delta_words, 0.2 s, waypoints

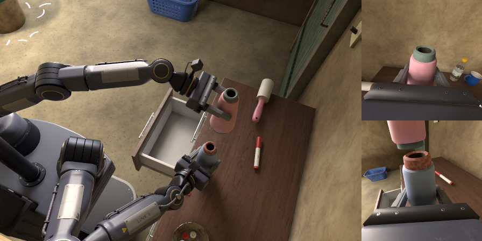R 116 863 367, 59 36 73, 78 0 -63, 67. L 162 665 438, 89 26 -37, -38 -1 -93, 61. Camera 1879, 2 86 51, 100 -3 0

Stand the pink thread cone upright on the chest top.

R right 0 close 9 L right 14 down 42 away 27 ccw 5 close 10
